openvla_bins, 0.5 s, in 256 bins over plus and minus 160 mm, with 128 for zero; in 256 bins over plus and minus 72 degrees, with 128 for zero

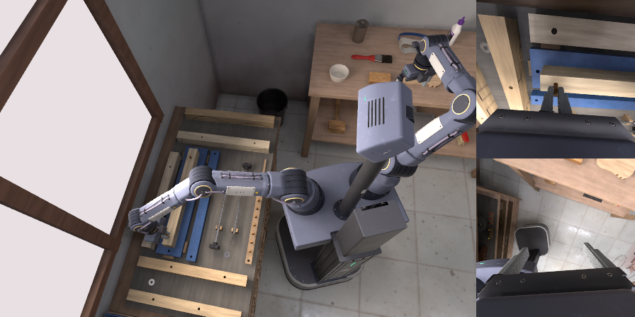R 701 -294 1330, 9 45 89, 98 -22 1, 110. L -315 338 1431, 30 46 83, 19 -89 42, 8. Base. Camera 1517, -9 -45 -89

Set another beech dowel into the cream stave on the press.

128 128 128 128 128 128 255 128 131 134 128 128 128 1 128 128 128
